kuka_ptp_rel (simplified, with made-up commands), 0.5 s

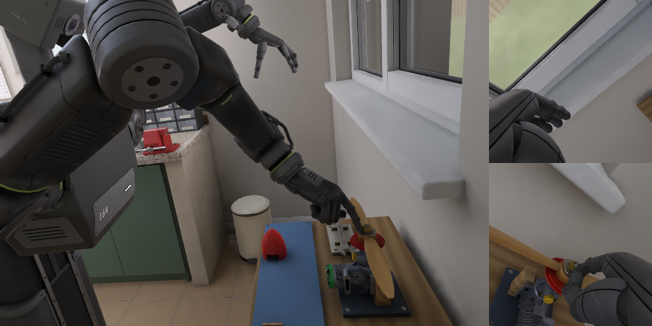R joints 124 13 -131 109 74 -68 121, 527 -70 133, 4 -3 -100, 90 -43 5, 0, tips 27 65 79, 21 92 102, 4 34 54, -8 32 49, -18 31 46. L joints -9 127 33 105 111 -67 34, 479 305 387, 0 0 -100, -100 0 0, 81, tips 13 10 103, 18 -89 104, 3 -90 105, -11 -90 102, -24 -88 86. Torso joints 685. Base. Camera 450 -599 448, -9 94 -31, 99 5 -15

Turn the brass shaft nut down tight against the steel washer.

R: PTP_REL {A1 -0.78, A2 1.48, A3 -1.01, A4 -2.88, A5 -0.41, A6 1.71, A7 -3.43}
R: SET_index({index_x 2.6, index_y -2.3, index_z 0.1})
L: PTP_REL {A1 -0.32, A2 0.38, A3 0.14, A4 -0.15, A5 0.10, A6 0.14, A7 0.11}
